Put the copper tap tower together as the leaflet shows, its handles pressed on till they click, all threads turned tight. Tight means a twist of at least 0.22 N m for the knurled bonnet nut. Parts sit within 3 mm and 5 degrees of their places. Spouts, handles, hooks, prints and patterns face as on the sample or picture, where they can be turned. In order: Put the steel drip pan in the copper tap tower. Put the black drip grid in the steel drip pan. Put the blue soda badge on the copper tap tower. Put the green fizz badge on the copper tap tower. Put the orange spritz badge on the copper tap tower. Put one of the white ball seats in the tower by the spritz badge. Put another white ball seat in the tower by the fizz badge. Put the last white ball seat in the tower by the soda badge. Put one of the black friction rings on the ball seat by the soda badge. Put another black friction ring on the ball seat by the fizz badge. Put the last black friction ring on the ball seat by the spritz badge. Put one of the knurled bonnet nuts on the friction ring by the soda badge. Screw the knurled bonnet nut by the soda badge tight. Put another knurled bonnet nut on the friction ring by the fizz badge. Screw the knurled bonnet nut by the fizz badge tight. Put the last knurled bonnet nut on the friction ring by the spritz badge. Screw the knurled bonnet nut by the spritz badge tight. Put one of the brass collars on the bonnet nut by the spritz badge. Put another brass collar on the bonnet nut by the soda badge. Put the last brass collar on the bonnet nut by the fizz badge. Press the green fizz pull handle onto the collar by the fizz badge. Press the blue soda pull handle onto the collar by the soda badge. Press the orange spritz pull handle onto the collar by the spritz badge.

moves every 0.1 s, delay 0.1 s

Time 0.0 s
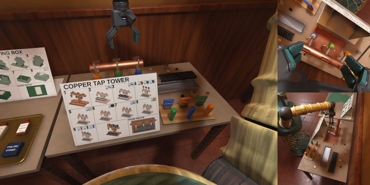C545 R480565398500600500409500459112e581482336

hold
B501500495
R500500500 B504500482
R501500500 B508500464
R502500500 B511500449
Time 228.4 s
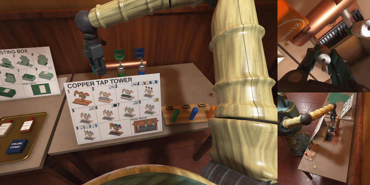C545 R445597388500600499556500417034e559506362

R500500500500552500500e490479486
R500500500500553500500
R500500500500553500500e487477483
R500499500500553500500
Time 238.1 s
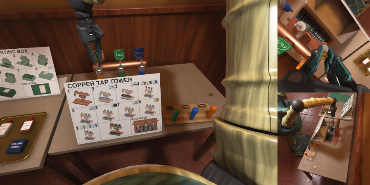C545 R445578388500600500424500435017e551482342

R500509500
R500510500
R500514500
R500518500
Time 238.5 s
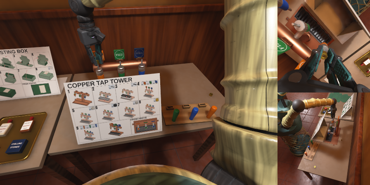C545 R445582388500600500424500435017e550483343

R500517500
R500512499
R500506499e502505504
Re503504503
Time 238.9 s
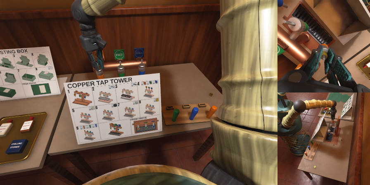C545 R445589387500600500424500435017e549485345

hold
hold
R499500500500500500520
hold
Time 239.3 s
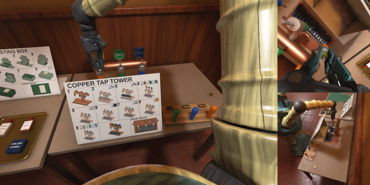C545 R445588388500600500424500435017e549485345

R500500500
hold
hold
hold
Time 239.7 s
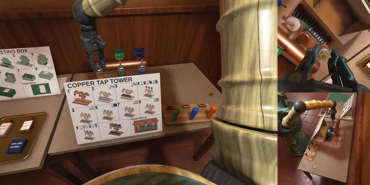C545 R445589388500600500424500435037e549485345

R500491500
R500481500
R500472499
R500470499
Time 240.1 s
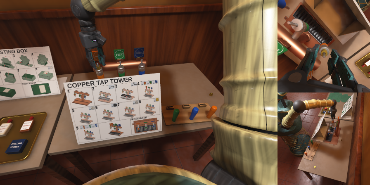C545 R445581388500600500424500435037e550483343

R500476500
R500485500
R499494500
hold
